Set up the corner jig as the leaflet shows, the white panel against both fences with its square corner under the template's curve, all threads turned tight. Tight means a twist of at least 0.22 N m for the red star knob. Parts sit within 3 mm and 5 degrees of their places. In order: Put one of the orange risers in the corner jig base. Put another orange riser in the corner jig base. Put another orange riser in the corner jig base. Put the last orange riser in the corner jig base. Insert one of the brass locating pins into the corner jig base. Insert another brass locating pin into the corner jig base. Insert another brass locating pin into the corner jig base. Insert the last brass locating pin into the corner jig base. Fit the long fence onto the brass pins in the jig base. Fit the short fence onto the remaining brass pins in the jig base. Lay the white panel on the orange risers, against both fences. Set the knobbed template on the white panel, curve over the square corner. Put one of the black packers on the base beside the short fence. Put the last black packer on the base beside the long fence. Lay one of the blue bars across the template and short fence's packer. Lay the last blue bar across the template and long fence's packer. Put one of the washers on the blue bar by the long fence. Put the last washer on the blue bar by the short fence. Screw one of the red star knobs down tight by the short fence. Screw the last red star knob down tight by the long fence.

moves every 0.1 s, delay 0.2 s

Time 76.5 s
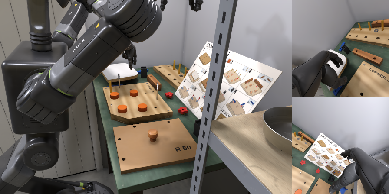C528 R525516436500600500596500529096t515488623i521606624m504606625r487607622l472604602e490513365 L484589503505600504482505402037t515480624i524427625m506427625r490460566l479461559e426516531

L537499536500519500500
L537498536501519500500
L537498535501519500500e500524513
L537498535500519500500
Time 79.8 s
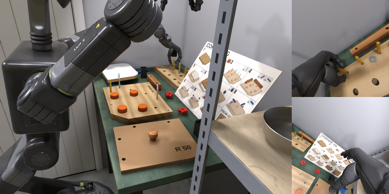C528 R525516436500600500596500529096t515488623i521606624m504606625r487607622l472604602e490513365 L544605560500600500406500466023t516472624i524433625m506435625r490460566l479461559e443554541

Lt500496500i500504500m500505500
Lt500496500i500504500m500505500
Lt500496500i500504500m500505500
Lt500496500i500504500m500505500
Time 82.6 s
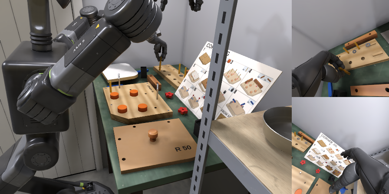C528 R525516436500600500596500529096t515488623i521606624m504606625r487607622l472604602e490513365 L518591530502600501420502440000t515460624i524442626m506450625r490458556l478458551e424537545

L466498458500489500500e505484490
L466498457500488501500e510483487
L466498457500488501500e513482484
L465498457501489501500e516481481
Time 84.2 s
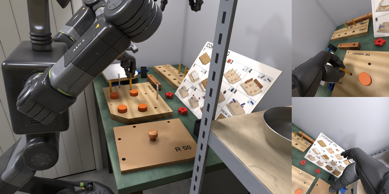C528 R525516436500600500596500529096t515488623i521606624m504606625r487607622l472604602e490513365 L479597485502600503453504412000t515460624i524442625m506450626r490457556l478458551e438521527

L498501500
hold
hold
L499501499
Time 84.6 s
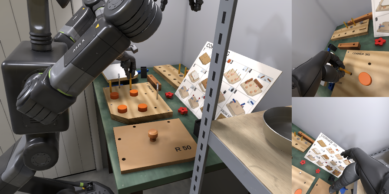C528 R526516435500600500596500529096t515488623i521606624m504606625r487607622l472604602e490513365 L479598485502600503453503412000t515460624i524442625m506450626r490457557l479458552e438521527

L499503499
L499504500
L500504500
L500504499
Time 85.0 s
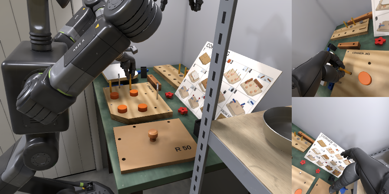C528 R525516435500600500596500529096t515488623i521606624m504606625r487607622l472604602e490513365 L479599485502600503453503412000t515460624i524442625m506450626r490457557l479458552e438521527

L499504499
L499504499
L499504499
L499504500
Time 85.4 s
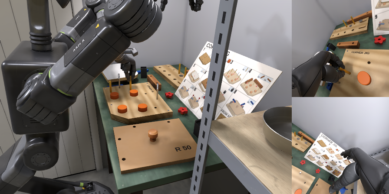C528 R526516435500600500596500529096t515488623i521606624m504606625r487607622l472604602e490513365 L479601485501600503453503412000t515460624i524442625m506450626r490457557l479458552e440522527

L499504500
L499504499
L499505499
L499505500
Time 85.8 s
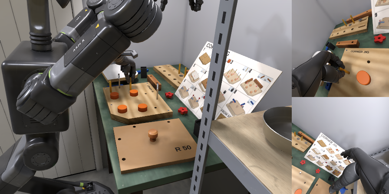C528 R525516435500600500596500529096t515488623i521606624m504606625r487607622l472604602e490513365 L479603485502600503453504412000t515460624i524442625m506450626r490457557l479458552e441523527

L499504500
hold
L499501499
L499501499499500501500t501493498i498508497m500501499
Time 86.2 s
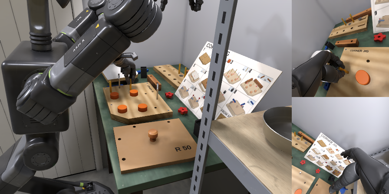C528 R525516435500600500596500529096t515488623i521606624m504606625r487607622l472604602e490513365 L479605485502600503453504412000t515460624i524442625m506450626r490457557l479458552e442524527

Lt502492497r500500499
Ll500500499
Lt502494498i499506498
L499500500t500498500i500502500l500499500
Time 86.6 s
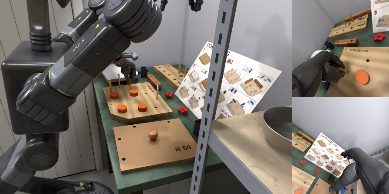C528 R526516435500600500596500529096t515488623i521606624m504606625r487607622l472604602e490513365 L479606485501600503453503412000t515460624i524443625m506451625r490457557l479458552e442525527

L499499500t500501500i500499500m500499500r500500501l500500501
Lt500501500i500499500m500498500
Lt500502500i500498500m500497501
L499499499t500502500i500498500m500497501
L499497499t500506500i500494499m500492500r500500501l501501501
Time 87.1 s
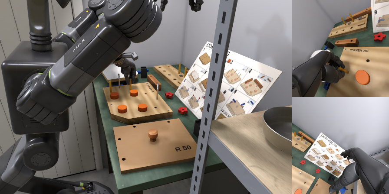C528 R526516435500600500596500529096t515488623i521606624m504606625r487607622l472604602e490513365 L479606485501600502453503412001t515461624i524441626m506450625r490457557l478458552e442525527

L499486499t500511500i499489500m500484500r500500503l500500501e492491499
L501474501t500516500i500485500m500483500r500500504l501502503
L508468507500502500500t500512500i500490500m500486500r500502505l501502504
L517471515500504500500i500497500r500501503
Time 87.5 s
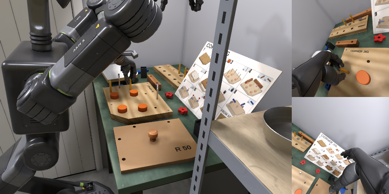C528 R526516436500600500596500529096t515488623i521606624m504606625r487607622l472604602e490513365 L479602485501600502453503412020t515470624i524432625m506437625r490458559l478459553e441523527

L529481525500505500500i500501500l500501503
L537492532500507500500r500500502
L539497534500508500500l500500502e492513514
L540497535500508500500e494511511
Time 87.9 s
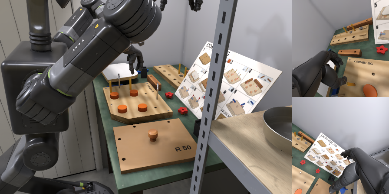C528 R525516435500600500596500529096t515488623i521606624m504606625r487607622l472604602e490513365 L489592493501600502448502415037t515479624i524426625m506427625r490459563l479461557e433522532

L539497534500508499500r500501501e498512509
L539497533500508499500r500501501l500500501e502513507
L539496533500507499500e505513505
L540497534500507500500e508511502
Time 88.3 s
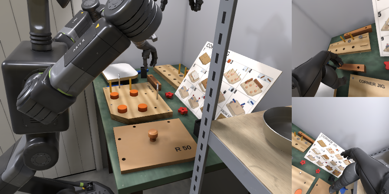C528 R525516436500600500596500529096t515488623i521606624m504606625r487607622l472604602e490513365 L506591507500600501438501422037t515479624i524427625m506427625r490459565l479461559e431528537

L540497533500508499500e510510500
L540497533500508499500e513510498
L540497533500508499500e517511496
L540496533500508499500e520512494
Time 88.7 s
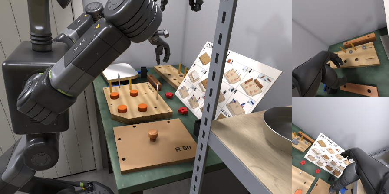C528 R526516436500600500596500529096t515488623i521606624m504606625r487607622l472604602e490513365 L524590522500600500429500429037t515479624i524427625m506427625r490460566l478461560e434533538

L540497532500508499500e525514491
L538498531500508499500e525515489
L532505525500506499500
L524512518500505499500
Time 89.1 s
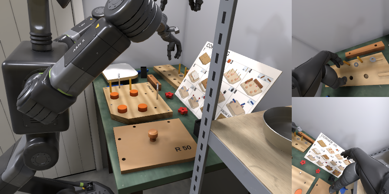C528 R525516436500600500596500529096t515488623i521606624m504606625r487607622l472604602e490513365 L541589537499600500422499438037t515479624i524427625m506427625r490460566l478461560e442538536

L513516508
L504515501
L500509498
hold
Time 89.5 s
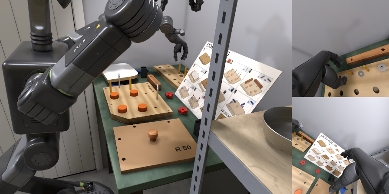C528 R526516436500600500596500529096t515488623i521606624m504606625r487607622l472604602e490513365 L550595544499600499418499443037t515479624i524427625m506427625r490460566l478461560e450544532

L499500498
hold
L499501499t500498500i500503500m500502500
L499508498t500496500i500505500m500505500
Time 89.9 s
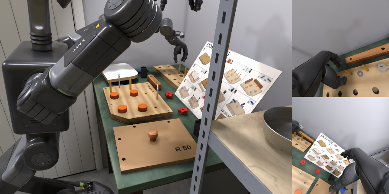C528 R525516436500600500596500529096t515488623i521606624m504606625r487607622l472604602e490513365 L550596544500600499418500443037t515479624i524427625m506427625r490460566l478461560e450545533

L499516497t500496500i500505500
L500519497t500496500i500505500m500505500
L500516498t500496500i500505500m500505500
L499509499i500505500m500505500
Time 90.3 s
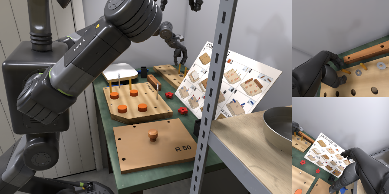C528 R525516436500600500596500529096t515488623i521606624m504606625r487607622l472604602e490513365 L550602543500600499418500443029t515476624i524432625m506432625r490460566l478461560e450547533

Lt500496500i500505500m500505500
Lt500496500i500505500m500505500
Lt500496500i500505500m500505500
L499499499t500496500i500505500m500505500
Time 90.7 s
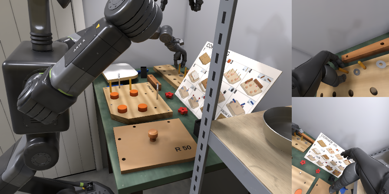C528 R525516436500600500596500529096t515488623i521606624m504606625r487607622l472604602e490513365 L550605543500600500418500443018t515471624i524438625m506438625r490460566l478461560e450549534

Lt500496500i500505500m500505500
Lt500496500i500506500m500505500
Lt500496500i500506500m500505500
Lt500496500m500505500
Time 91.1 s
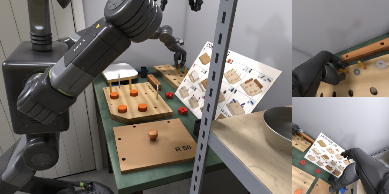C528 R525516436500600500596500529096t515488623i521606624m504606625r487607622l472604602e490513365 L550605543500600499418500443007t515466624i524444626m506444625r490460566l478461560e450549534

Lt500499500m500501500
Lt500495498i498503498m500502498l500499499
Lt501491497i498505498m499503497r500500497l501500497
Lt501490497i498505498m499504498l501499497
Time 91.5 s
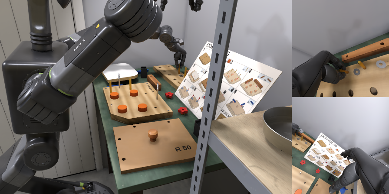C528 R525516436500600500596500529096t515488623i521606624m504606625r487607622l472604602e490513365 L550605543500600499418500443002t515465625i525447626m507447626r490460566l478461560e450549534

Li499506498m500504498r500500497
Lm500504498r500500497l501500498
L499497499l500500498
L499493499t501491497i498506498r500500497l500500498
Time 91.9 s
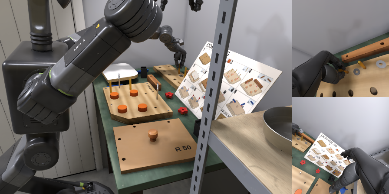C528 R525516436500600500596500529096t515488623i521606624m504606625r487607622l472604602e490513365 L550605543500600499418500443000t515463624i524448626m506448625r491460562l479460556e450549534

L499487499e501493497
L499481498r500500497l500499498
L499477497501500500500
L497474494
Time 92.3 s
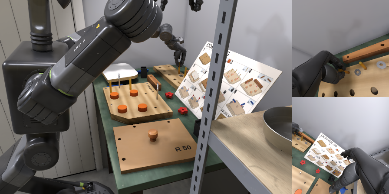C528 R526516436500600500596500529096t515488623i521606624m504606625r487607622l472604602e490513365 L550602543500600499418500443000t515463624i524448626m506448625r491460559l479460554e450548534

L492475489r499499499l500499498
L483482477
L474491465500501500500e481484508
L470496459r500498499e481484507
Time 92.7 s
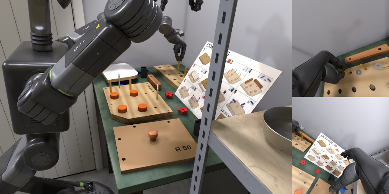C528 R526516436500600500596500529096t515488623i521606624m504606625r487607622l472604602e490513365 L548593540500600500418500443000t515463624i524448626m506448625r490459557l478459552e448543533

L469497457500501500500e484486505
L468498456500501500500
L469498456500501500500
L469498456500501500500
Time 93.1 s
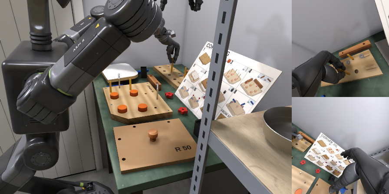C528 R525516436500600500596500529096t515488623i521606624m504606625r487607622l472604602e490513365 L535591523501600501417501444000t515463624i524448626m506448625r490458556l478459551e440537537

L468498456500501500500e494488497
L468498456500501500500e496486494
L468497456501501500500
L468498455
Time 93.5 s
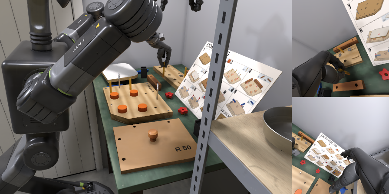C528 R526516436500600500596500529096t515488623i521606624m504606625r487607622l472604602e490513365 L521591505502600501416502445000t515463624i524448626m506448625r490458556l478459551e436532537

L469498455500501500500
L470498457e506486487
L471499459500501500500e508485483
L476506466e510489485
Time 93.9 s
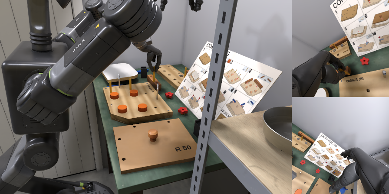C528 R525516436500600500596500529096t515488623i521606624m504606625r487607622l472604602e490513365 L508590486503600502416504446000t515463624i524448626m506448625r490458556l478459551e436527533

L482513476500501500500
L491516488
L496516496
L499510499
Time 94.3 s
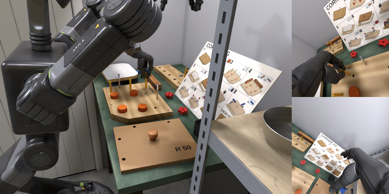C528 R525516435500600500596500529096t515488623i521606624m504606625r487607622l472604602e490513365 L498594474504600502415504447000t515462624i524448626m506448625r490458556l478459551e440522527

hold
hold
hold
hold
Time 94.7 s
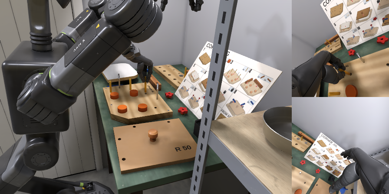C528 R526516436500600500596500529096t515488623i521606624m504606625r487607622l472604602e490513365 L498598474503600502415504447000t515462624i524448626m506448625r490458556l478459551e442524527

L500499501499500500500
L500499501497500500500
L500499501497500501500
L500499500497500501500
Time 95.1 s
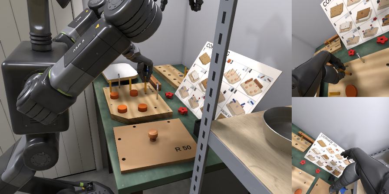C528 R526516435500600500596500529096t515488623i521606624m504606625r487607622l472604602e490513365 L498598474503600501415503447000t515462624i524448626m506448625r490458556l478459551e442524527

hold
hold
L499501500
L499503500
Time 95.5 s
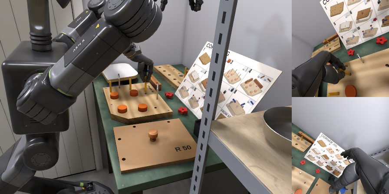C528 R525516436500600500596500529096t515488623i521606624m504606625r487607622l472604602e490513365 L499598474502600497415500447000t515462624i524448626m506448625r490458556l478459551e441526529

L499504500
L499504499
L499505499
L499505499
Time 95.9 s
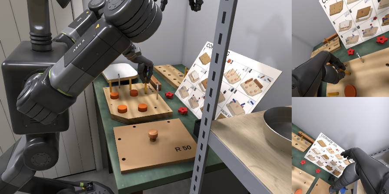C528 R526516435500600500596500529096t515488623i521606624m504606625r487607622l472604602e490513365 L499599474502600498415501447000t515462624i524448626m506448625r490458556l478459551e442526529

L499505500
L499504500
L499504499
L499504499
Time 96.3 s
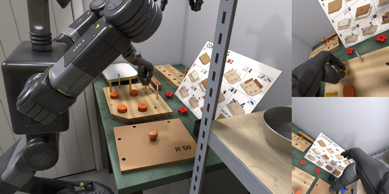C528 R526516435500600500596500529096t515488623i521606624m504606625r487607622l472604602e490513365 L499602474502600498415501447000t515462624i524448626m506448625r490458556l478459551e443528529

L499505499
L499505500
L499505500
L499504499e502499498
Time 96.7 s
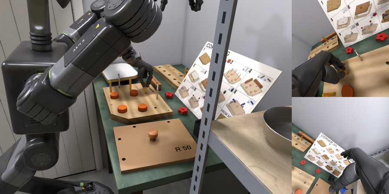C528 R525516435500600500596500529096t515488623i521606624m504606625r487607622l472604602e490513365 L499604474502600498415501447000t515462624i524448626m506448625r490458556l478459551e444529529

hold
hold
L499501500
hold
